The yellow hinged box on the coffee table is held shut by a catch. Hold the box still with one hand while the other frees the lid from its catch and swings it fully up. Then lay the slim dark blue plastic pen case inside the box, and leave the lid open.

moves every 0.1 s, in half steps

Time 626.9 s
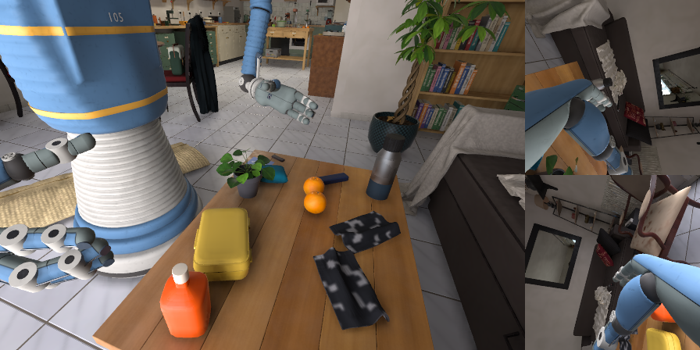C532 R436547318592485537540531414154t526483696i537667699m507668700r478668694e352450306 L525553463504485401408461502154t526517696i537333699m507332700r478331694e497454557

R499496502 L499498502
Ri499500500m500497500
Ri496500500m500469498r500484502
Ri493500499m501430477r500434490
Ri491500499m503414440r502406454
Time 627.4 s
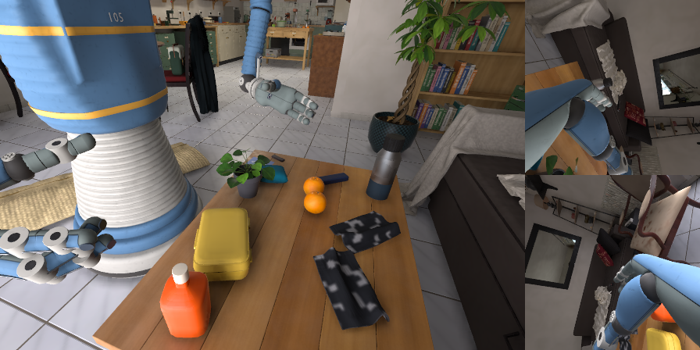C532 R436547317592485537540531414132t526483696i532666698m507615688r478624692e352450306 L525553463504486401408461502154t526517696i537333699m507332700r478331694e497454557

Rm503437432r504419417
Rm503473451r504462425
hold
Rm500498490
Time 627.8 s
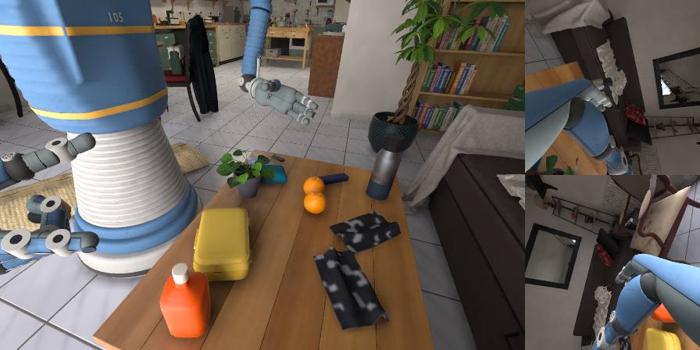C532 R436547317592485537540531414110t526482696i527667697m511570626r482564608e352450306 L525553463504486401408461502154t526517696i537333699m507332700r478331694e497454557

Rm500500493
hold
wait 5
Rt500501500i500496501 L497496501
R498500506496500501500t500509502i500483502 L494494494503500499500
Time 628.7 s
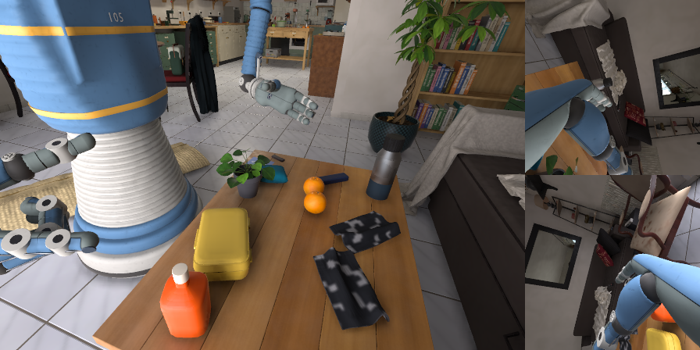C532 R436547317592485537540531414110t527482696i527666698m511570620r482564607e352450306 L525553463504486401408461502154t526517696i537333699m507332700r478331694e497454557

R499506510490498499500t500513502i500481502 L488494486508500496500
R503518518480498498500t500514502i500485501 L479490468518502491500
R503528522473496500500t500509500i500488500 L470488450525504489500
R505538529465496499500i500488500 L462486435532504485500
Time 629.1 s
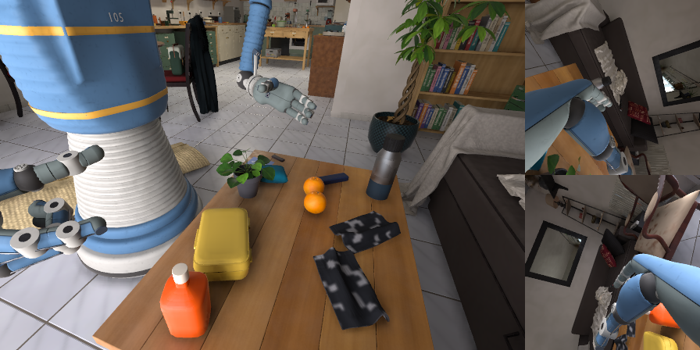C532 R437551320591488539541521411084t526497700i527645700m511570620r482564607e354455307 L522552458503495400406465499154t526517696i537333698m507332700r478331694e497449552

R505542531460494500500i499489500 L455490426535504484500
R505546535458494499500t500503498i500488500 L454494422537506483500e484442402
R505546535458494499500t500510500i500488500 L452498421537506483500e476444387
R507546538458494499500t500513500i500489500 L452502421537506483500
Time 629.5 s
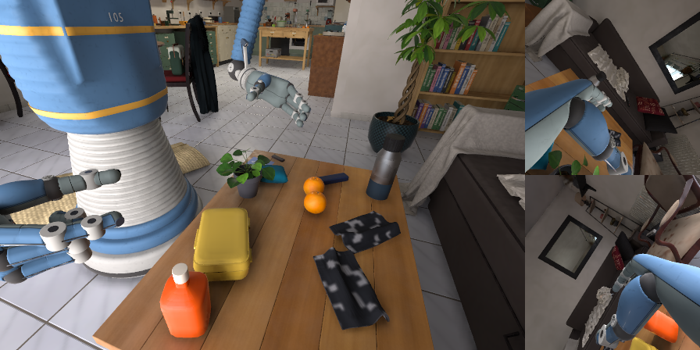C532 R437561326590499544544497410071t527503698i527629700m511570620r482564607e361466309 L514553443501519402403476494154t526517696i537333698m507332700r478331694e494438535

R507544538458494499500t500512500i500495500 L450506421537506483500
R507544538458494499500t500511500i500497500e517550512 L453510419537506483500
R507544538458494501500t500511500e505550510 L451516419537506483500
R505544535458494501500t500511500e499546508 L451520419537506483500
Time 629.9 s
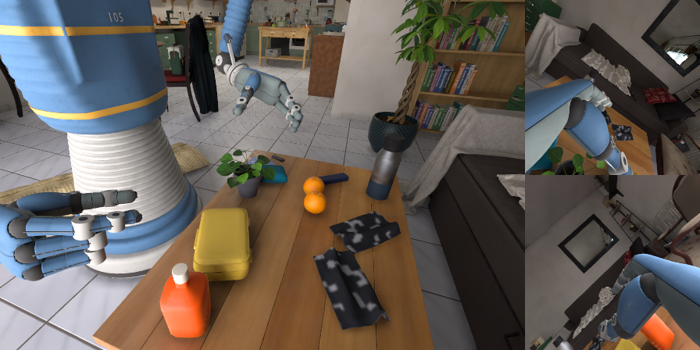C532 R439570333588510546547472417053t527518698i527623700m511570620r482564607e366476311 L505557429502542409401489493154t526517696i537333698m507332700r478331694e486429513

R505544537458494501500t500502500i500496500r500500499e497548510 L449526418537506483500
R505544535460494500500t500511499i501486498m500500496r500501496e503544511 L452528421537504485500e440488400
R505542535462494500500t500504500i499500500m500499500r500501500e512542514 L451532423535504484500e460506430
R505542537462494500500t500511499i500494499m500500498r500500499e506540513 L453536424537504485500e479526455
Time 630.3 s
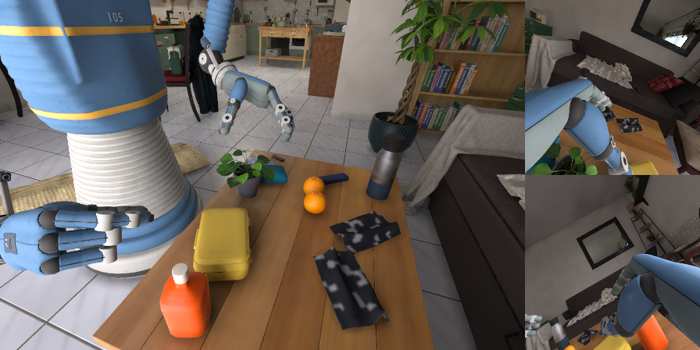C532 R440580339586522545550451429039t527528698i527615699m511570617r482565605e366485313 L497564414505563422400501494154t527517696i537333698m507332700r478331694e475426494

R508542540460494500500t500499501i499508501m500500502r500500502e505538512 L453542419537506483500e486542460
R505544537458494501500t500498500e510538516 L450548416537506483500e489558463
R505546537456494500500m500500502r500500501 L448552416537506483500e488574458
R507544538458494499500 L449558418537506485500e488592458
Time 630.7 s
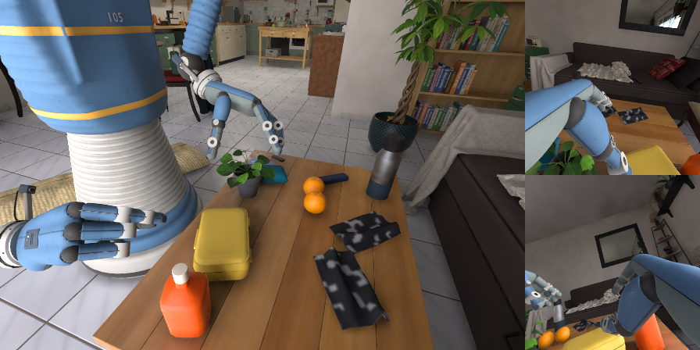C532 R441589346585533541552433446043t527527698i527622700m511570619r482565606e368491316 L488574400511579440401513499154t527517696i537333698m507332700r478331694e472435485

R508546540458494499500 L449562418537506485500e485608457
R505546542458494499500e509536518 L451568417535506482500e481628460
R506544540458494499500e500532513 L451572417535506482500e471642459
R503542537462494500500e503528511 L453572424531506483500e460644462
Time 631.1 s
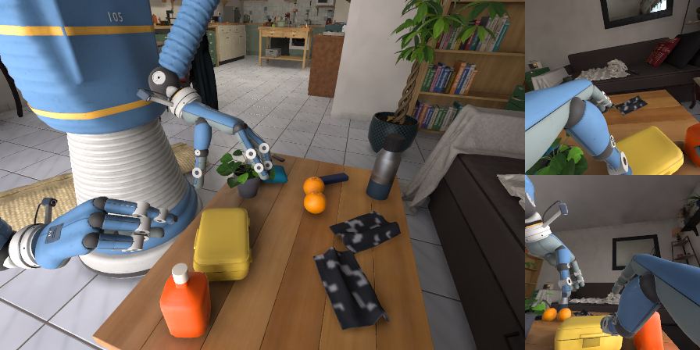C532 R442599352584543533552421469044t527526698i527623700m511570620r482565606e371498319 L479588385518590462403522506154t527517696i537333698m507332700r478331694e468455477

R504536533466494500500 L458564434526504485500e453634464
R503526524475494500500 L469546452518504489500e463610479
R503516518483496501500 L481530468511504493500e477586494
L494514487e492552504
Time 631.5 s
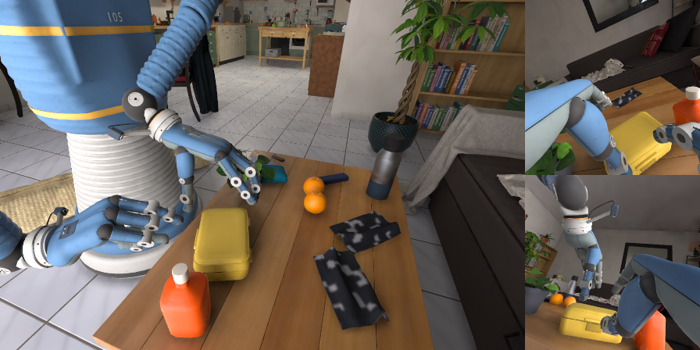C532 R443606357584548527553416485044t527526698i526623700m511570620r482565606e373501322 L473598375524594477405527512154t527517696i537333698m507332700r478331694e460475472

L499504497497502497500
hold
hold
hold
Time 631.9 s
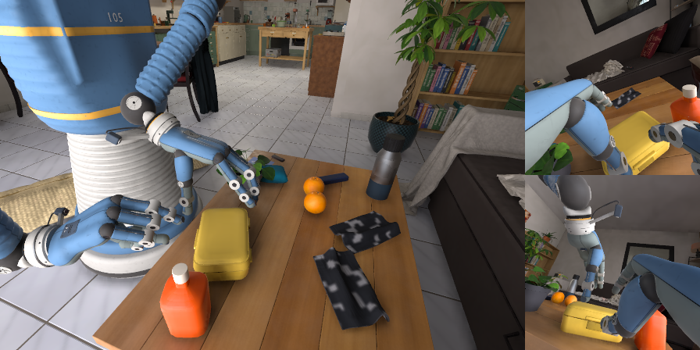C532 R443606357583548527553416486044t527526698i527623700m511570620r482565606e374501321 L473599375525594476405529512154t527517696i537333698m507332700r478331694e460478472

hold
hold
R499496504 L501496503
R499494504 L501494504
hold
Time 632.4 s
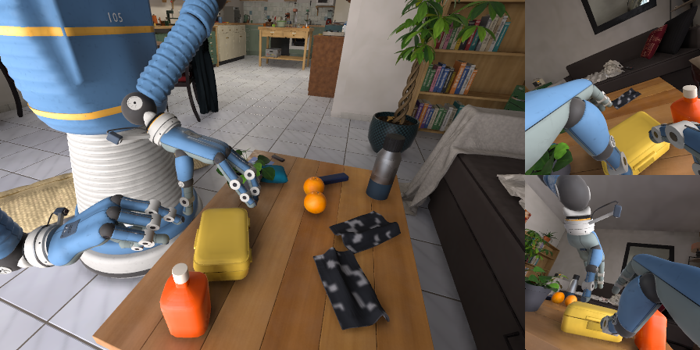C532 R443606357583548527553416486044t527526698i527623700m511570620r482565606e374501321 L473599375525594476405529512154t527517696i537333698m507332700r478331694e460478472

hold
hold
R501498504 L502506501e497520503
R503500505 L504518499501502503500e501534511
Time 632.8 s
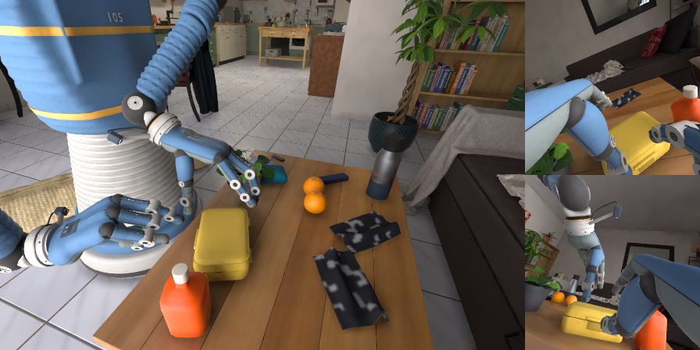C532 R443606358583548527553416486044t527526698i527623700m511570620r482565606e374501321 L473600375525594476405529513154t527517696i537333698m507332700r478331694e461478473

R507506511 L508534501e502554520
R510510514 L509542499e497572522
R513512517 L504550499499502502500e494580525
R515510518 L501550503t500496501i500504501m500504500r500504500e488584523
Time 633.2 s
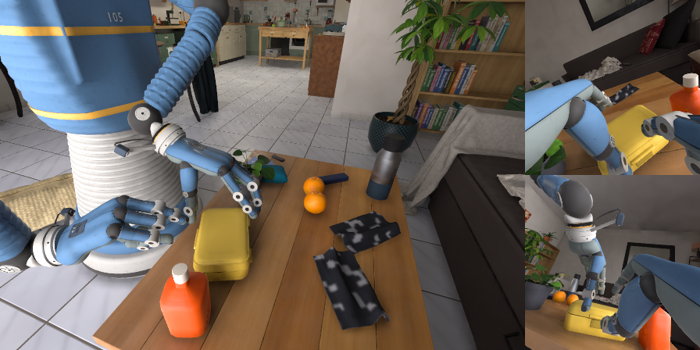C532 R445609360583548527553416486044t527526698i526623700m511570620r482565606e375503323 L475609374523595477405527514154t527517696i537333699m507332700r478331694e461489477

R515510518498502499500 L501548504m500505500r500505500e486580525
R513512517 L499544504i500505501m500505500r500505500e482576522
R511514516 L497538501496500499500t500492501i500506500m500505500r500505500e480572523
R513512517 L499532502m500505500r500505500e481564521
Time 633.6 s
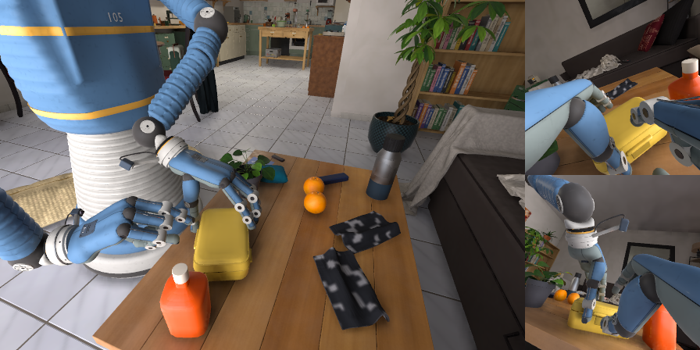C532 R448612363584548526553416486044t527526698i526623700m511570620r482565606e377506326 L475617374523595477405527514143t527510698i537341700m507339699r478338694e459502481

R515510518 L499520502i500504500m500505500r500505500e485546514
R514510515 L499510502t499501500i500501500m500505500r500505500
R512512514 Li500501500m500505500r500505500
R515510513 L499500502m500505500r500505500
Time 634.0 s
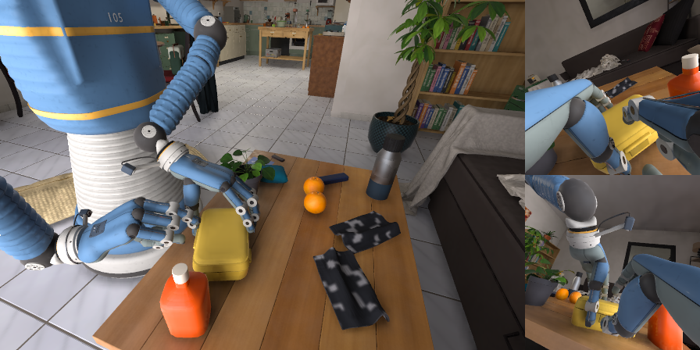C532 R451614365584548526553416486044t527526698i526623700m511570620r482565606e379509328 L475620374523594476405527514140t526509698i537342699m507345699r478345694e457507483

R518508510 Lm500505500r500505500
R519506506 Lm500505500r500505500
R518504502 Lm500505500r500505500
R518502504 Lt500494501i500505501m500501500r500503500
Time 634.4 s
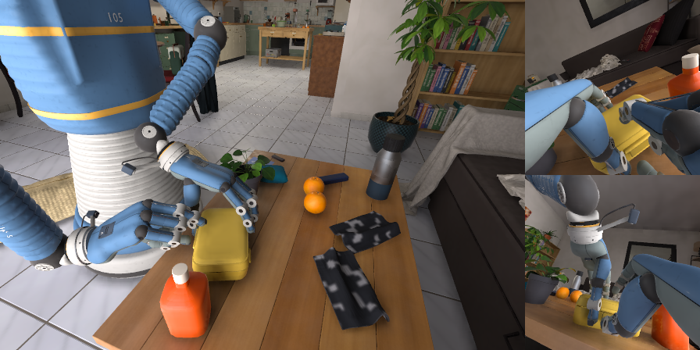C532 R454616366584548526553416486044t527526698i526623700m511570620r482565606e380511330 L475620374523594476405527514138t526510698i537342699m507350699r478351693e457507483

R518502504 L499500502t500479503i500513502m500505500
R518502504 L499502502t501465504i500520503m500509500
R514502502 L499504502t501461503i499522503m500511500
R508502501 Li499523503m500512500r500501500
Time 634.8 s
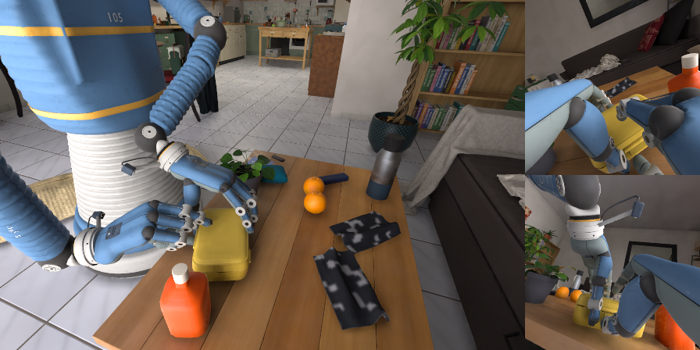C532 R458617367584548526553416486044t527526698i527623700m511570620r482565606e382512331 L474620374523594476405527514133t526505699i537344700m507349699r478351693e457507483

R504500501 L499504502m500513500
hold
R499496502
hold
hold
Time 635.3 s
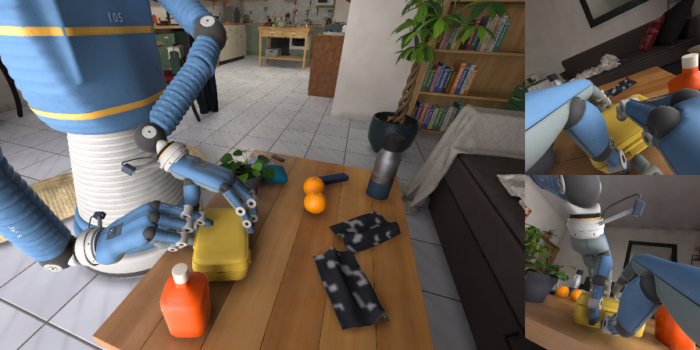C532 R458617367584548526553416486044t527526698i526623700m511570620r482565606e382512332 L475620374523594476405527514133t526505699i537344700m507349699r478352693e457507483

R504496501
R510496501 L499506502
R516496503
R520496502 L499508504
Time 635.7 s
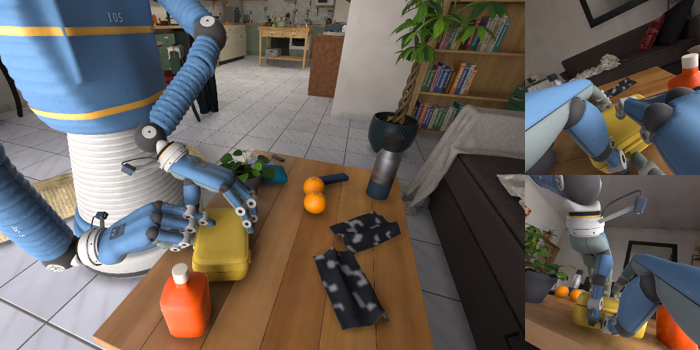C532 R460617367584548526553416486044t527526698i526623700m511570620r482565606e383512332 L475620374523594476405527514133t526505699i537344700m507349699r478352693e457507483

R518494504 L499510504
R514490502
R512488502 L497512503501500498500
R510486501t500502501 L497514503
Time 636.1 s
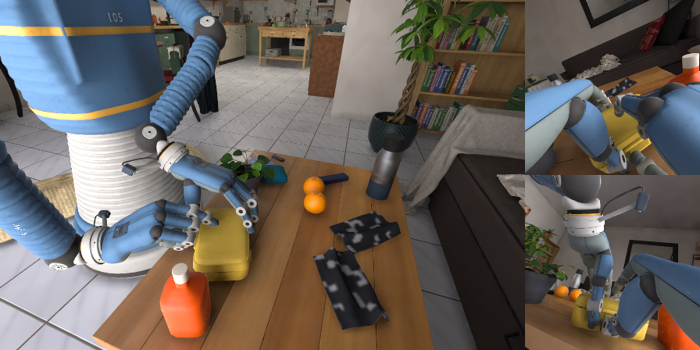C532 R462617367583549526553417486047t526523698i527623700m511570620r482565606e384511332 L475620374524594476405527514133t526505699i537343700m507349699r478352693e457508483

R508484502t500504501 L495516503
R508482502t500506500 L495518503499502497500
R508480502t501509500 L495518503499502496500
R508478502t501511499 L495520503
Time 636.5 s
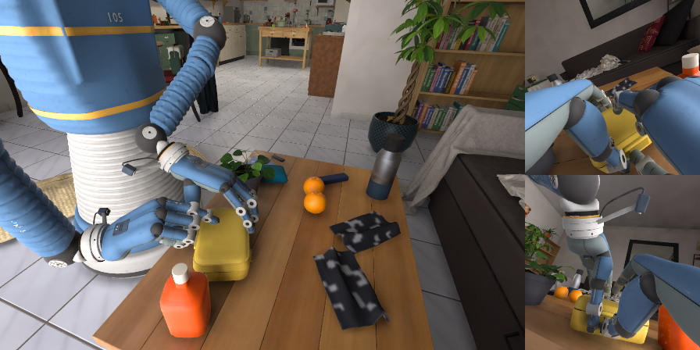C532 R462615367583550526554417486051t525519699i527623700m511570620r482565606e384509331 L475620374524594476405528514133t526504699i536343700m507349699r478352693e457508483

R506478502t502513499 L495522503
R506480502t502514499 L494522504499500496500
Rt503515499
Rt503516499
